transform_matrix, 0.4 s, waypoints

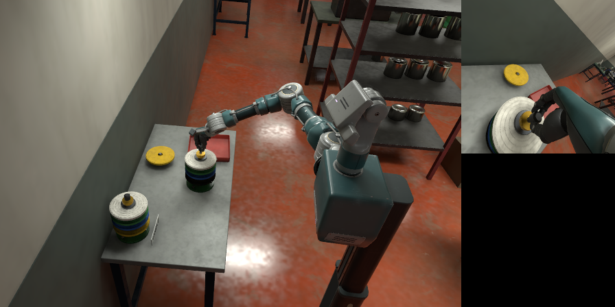R 553 -508 228, 1 0 -100, 61 -80 1, 14, tips 15 32 124, 24 60 125, 6 61 124, -10 40 60, -21 40 54. Base. Camera 321 766 1246, 6 -78 -63, -99 -12 6
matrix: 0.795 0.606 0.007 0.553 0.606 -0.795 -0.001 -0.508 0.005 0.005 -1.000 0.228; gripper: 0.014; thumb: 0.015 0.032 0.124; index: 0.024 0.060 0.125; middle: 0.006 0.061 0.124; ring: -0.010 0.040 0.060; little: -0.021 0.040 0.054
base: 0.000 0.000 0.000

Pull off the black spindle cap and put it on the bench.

matrix: 0.795 0.606 0.006 0.554 0.606 -0.795 0.000 -0.509 0.005 0.003 -1.000 0.231; gripper: 0.000; thumb: 0.019 0.062 0.109; index: 0.021 0.044 0.119; middle: 0.005 0.047 0.118; ring: -0.010 0.041 0.056; little: -0.021 0.041 0.051
